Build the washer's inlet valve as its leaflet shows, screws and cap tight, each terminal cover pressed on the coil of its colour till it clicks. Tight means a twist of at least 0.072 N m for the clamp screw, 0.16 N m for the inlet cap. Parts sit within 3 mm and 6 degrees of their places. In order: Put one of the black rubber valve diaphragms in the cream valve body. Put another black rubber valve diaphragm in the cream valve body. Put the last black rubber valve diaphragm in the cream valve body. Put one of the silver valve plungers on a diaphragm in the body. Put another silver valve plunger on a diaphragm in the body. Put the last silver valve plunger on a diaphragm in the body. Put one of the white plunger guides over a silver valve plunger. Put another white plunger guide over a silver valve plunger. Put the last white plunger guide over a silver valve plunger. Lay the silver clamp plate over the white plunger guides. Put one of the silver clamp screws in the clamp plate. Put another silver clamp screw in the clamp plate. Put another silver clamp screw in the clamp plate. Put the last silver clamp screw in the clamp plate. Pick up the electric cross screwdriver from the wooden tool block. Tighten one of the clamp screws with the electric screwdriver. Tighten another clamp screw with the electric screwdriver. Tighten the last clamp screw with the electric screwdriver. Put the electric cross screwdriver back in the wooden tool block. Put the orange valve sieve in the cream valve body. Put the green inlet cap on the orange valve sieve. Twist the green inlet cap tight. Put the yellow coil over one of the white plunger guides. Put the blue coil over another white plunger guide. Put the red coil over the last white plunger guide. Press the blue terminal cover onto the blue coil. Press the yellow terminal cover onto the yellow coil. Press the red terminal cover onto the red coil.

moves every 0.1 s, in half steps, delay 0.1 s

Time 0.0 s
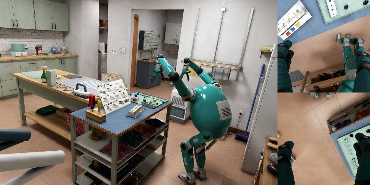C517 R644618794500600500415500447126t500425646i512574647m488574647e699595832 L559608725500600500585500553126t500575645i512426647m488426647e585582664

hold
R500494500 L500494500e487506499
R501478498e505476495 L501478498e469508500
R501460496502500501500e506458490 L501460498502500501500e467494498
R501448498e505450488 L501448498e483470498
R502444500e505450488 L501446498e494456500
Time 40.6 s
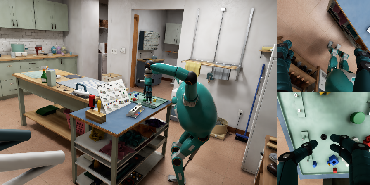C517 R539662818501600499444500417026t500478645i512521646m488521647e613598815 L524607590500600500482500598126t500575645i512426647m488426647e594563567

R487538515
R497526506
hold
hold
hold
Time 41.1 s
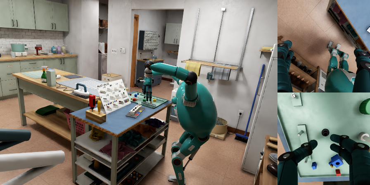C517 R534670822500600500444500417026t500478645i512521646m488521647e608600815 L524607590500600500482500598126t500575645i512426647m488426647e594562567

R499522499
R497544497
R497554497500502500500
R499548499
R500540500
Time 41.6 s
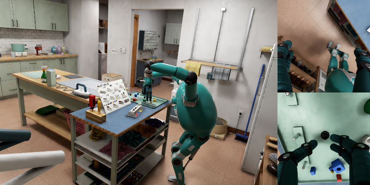C517 R534677821500600500444500417026t500478645i512521646m488521647e607603815 L524607590500600500482500598126t500575645i512426647m488426647e594562567

R501530501
R500516500
R500506500
hold
hold
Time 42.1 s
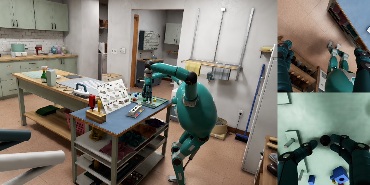C517 R534684821500600500443500418026t500478645i512521646m488521647e606605815 L524607590500600500482500598126t500575645i512426647m488426647e594562567

Rt500509500i500492500m500492500
Rt500511500i500488500m500488500
Rm500490500
hold
Rt500503500m500497500
Rt500504500m500496499
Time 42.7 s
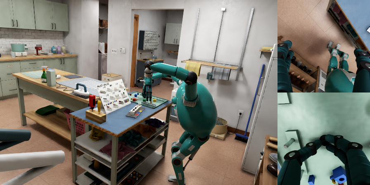C517 R534684821500600500443500418006t500488646i512511647m488512647e606605815 L524607590500600500482500598126t500575645i512426647m488426647e594562567

Rt500505499m500494498
Rt500506498i500498500m500493497
Ri500497500m500492497
Rt500506497i500496500m500492497
Ri500496499
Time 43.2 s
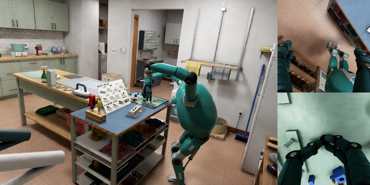C517 R534684821500600500443500418004t500489646i512510647m488510647e606605815 L524607590500600500482500598126t500575645i512426647m488426647e594562567

hold
R500496500
R499476496500496500500
R496454487500492500500
R489452453500480500500
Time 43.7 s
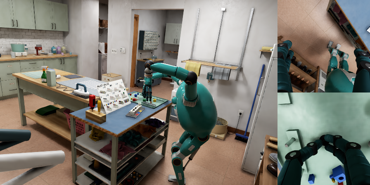C517 R534682821500600500444500417003t500489646i512510647m488509647e607604815 L524607590500600500482500598126t500575645i512426647m488426647e594562567

R480462414500466500500e486482494
R474474387500454500500e472486491
R472478379500448500500e462492486
R473486377500442497500e453500481
R470480377500440500500e444496475
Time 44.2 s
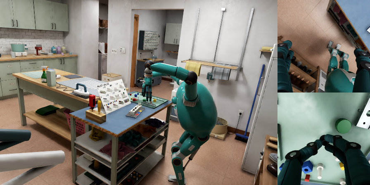C517 R529673798499600500474500403003t500489646i512510647m488509647e602601813 L524607590500600500482500598126t500575645i512426647m488426647e594562567

R472482376500438500500
R472484376499438499500
R472482376499436499500
R470484377500436500500
R470482377499436501500e427500442
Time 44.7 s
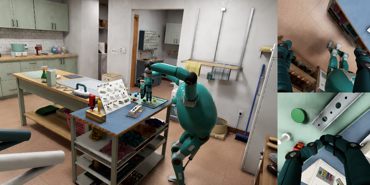C517 R522668765500600500532500405003t500489646i512510647m488509647e586601804 L524607590500600500482500598126t500575645i512426647m488426647e594563567

R472482376497438500500e429496435
R472482376500440500500e430498428
R473486380500444500500e433500423
R473484389499450501500e442500423
R477486399499456501500e452498425
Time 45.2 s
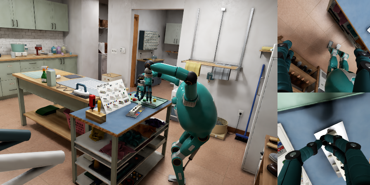C517 R515663732500600500578500438003t500489646i512510647m488509647e567601786 L524607590500600500482500598126t500575645i512426647m488426647e594563567

R481492412500464500500
R484498427500472500500
R489516453500482500500
R492524474499488501500
R498520489
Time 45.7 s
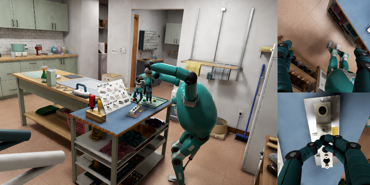C517 R510662710500600500593500464003t500489646i512510647m488509647e557602769 L524607590500600500482500598126t500575645i512426647m488426647e594562567

hold
hold
hold
R503510500504500510500
R503518500508500520500
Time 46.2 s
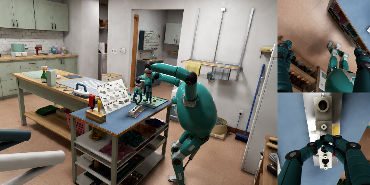C517 R510665709499600500594501467003t500489646i512510647m488509647e556604768 L524607590500600500482500598126t500575645i512426647m488426647e594562567

R504520499509500524500
R504518499508500526500
R504520499509500524500e504494507
R503520500508500520500e501494501
R501516499505500512500
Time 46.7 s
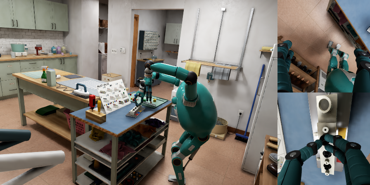C517 R510670709477597508591524468003t500489646i512510647m488509647e558603770 L524607590500600500482500598126t500575645i512426647m488426647e594563567

R500512500
R504506499
R507504499
hold
R500504500499500499500
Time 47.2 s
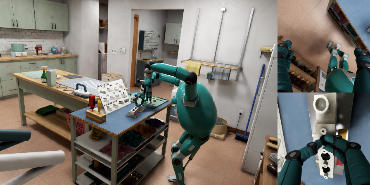C517 R511672708474596509591528468003t500489646i512510647m488509647e557603770 L524607590500600500482500598126t500575645i512426647m488426647e594563567

R497502500496500490500
R496502501492500480500
R491500503491500476500
R491502503492500477500
R493500501494500481500
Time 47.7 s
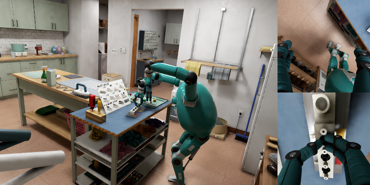C517 R510673709488599504593513467003t500489646i512510647m488509647e557605770 L524607590500600500482500598126t500575645i512426647m488426647e594563567

R496500501493500487500
R496500501496500493500
hold
hold
hold
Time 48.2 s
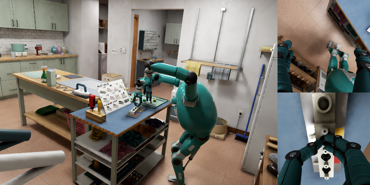C517 R510673709497600500594503467003t500489646i512510647m488509647e556607768 L524607590500600500482500598126t500575645i512426647m488426647e594563567

hold
hold
R499502501
hold
hold
hold
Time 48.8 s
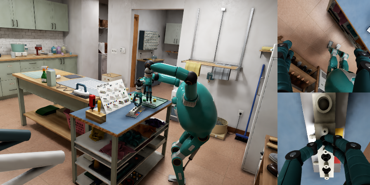C517 R510673709496600501594504467003t500489646i512510647m488509647e556607769 L524607590500600500482500598126t500575645i512426647m488426647e594563567

Rt500487500i500500499m500512500
Rt500484499i500500498m500510498
Rt500485498i500500498m500510498
Rt500496500m500514500
Rt500504501i500500501m500513502
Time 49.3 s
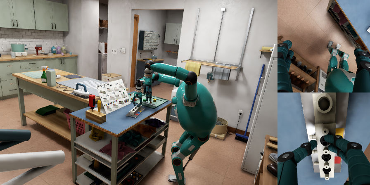C517 R509673709496600501594504467021t500476645i512509646m488518645e556607769 L524607590500600500482500598126t500575645i512426647m488426647e594563567

Rt500506501m500508501
Rt500505500i500500501m500503501
Rt500503500
hold
hold
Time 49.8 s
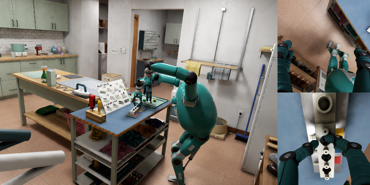C517 R509673709496600501594504467021t500481645i512510646m488529647e556607769 L524607590500600500482500598126t500575645i512426647m488426647e594563567

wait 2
R500474503500502500500t500501500i500507500m500496500
R502450511500504500500m500488500
R514450547500512500500t500499500m500491500e523466539
R528468586501518499500t500506498i500498499m500498499e539472568
R534484613499524499500t500501500i500501500m500497500e554482587
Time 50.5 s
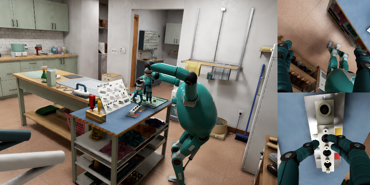C517 R511666713496600501593504463019t500482645i512516646m488521647e558603772 L524607590500600500482500598126t500575645i512426647m488426647e594563567

R538496620499528499500t500504499i500497499m500495499
R538500623500532497500t500509496i500493497m500489497
R538500623500532497500t500498501i500502501m500497500
R538500623499532499500m500501501
R539500625499534499500i500505502e585488565
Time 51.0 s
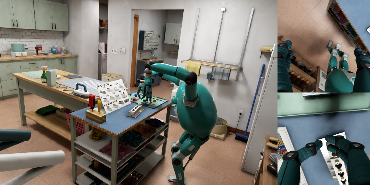C517 R520664745497600501580503440006t500489643i512511645m488514645e576600796 L524607590500600500482500598126t500575645i512426647m488426647e594562567

R538498626500536497500
R538498623501536499500
R538500623500536500500
R538500623499534499500
R537500624499534499500
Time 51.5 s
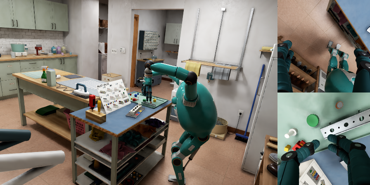C517 R530663779498600501556502417016t500483646i512516647m488516646e598599811 L524607590500600500482500598126t500575645i512426647m488426647e594563567

R537500624500534500500
R538498623501532499500
R538498620501530499500e546492509
R536500614500528500500e538492506
R532500604500524500500e528496504
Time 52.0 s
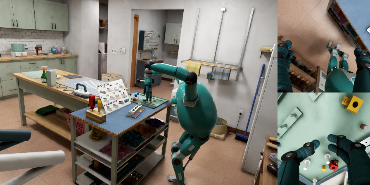C517 R540663812500600501528501404016t500483646i512516647m488516646e615597816 L524607590500600500482500598126t500575645i512426647m488426647e594563567

R527506587500518500500
R522514570500514500500
R515526546501510499500
R508532523501508499500
R501522507
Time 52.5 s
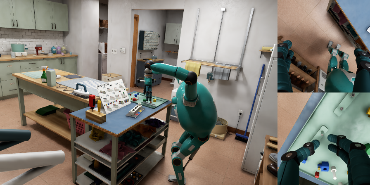C517 R546666834500600500512500401016t500483646i512516647m488516646e619598817 L524607590500600500482500598126t500575645i512426647m488426647e594563567

hold
hold
hold
hold
R500522500
R503542500500500503500
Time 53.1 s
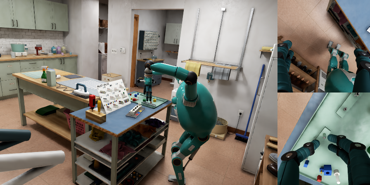C517 R546669835500600500510500401016t500483646i512516647m488516646e618599817 L524607590500600500482500598126t500575645i512426647m488426647e594563567

R503550500
R501546501
R500540500
R500530500
hold
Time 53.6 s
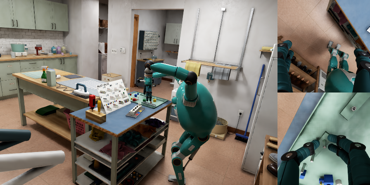C517 R547681835499600500511500401016t500483646i512516647m488516646e617601817 L524607590500600500482500598126t500575645i512426647m488426647e594563567

R500504500
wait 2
Rt500508500i500507500m500492500
hold
Rm500493500
hold
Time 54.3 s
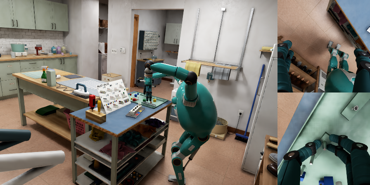C517 R547683835499600500511500401011t500488646i512521647m488512647e617602817 L524607590500600500482500598126t500575645i512426647m488426647e594563567

Rt500502500m500497500
Rt500503500m500496500
Rt500504499m500494499
Rm500493498
Rt500504498m500493497
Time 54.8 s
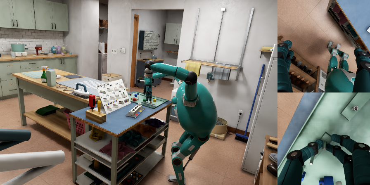C517 R547682835499600500511500401008t500491646i512523647m488509648e617602817 L524607590500600500482500598126t500575645i512426647m488426647e594563567

Rt500504497m500493496
hold
hold
R500490500
R500480500
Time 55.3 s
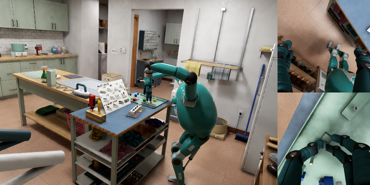C517 R547682835499600500511500401007t500491645i512523647m488508646e617602817 L524607590500600500482500598126t500575645i512426647m488426647e594563567

R500472500
R499466496
R492456477499494499500
R485452454499488499500
R475464420500484500500
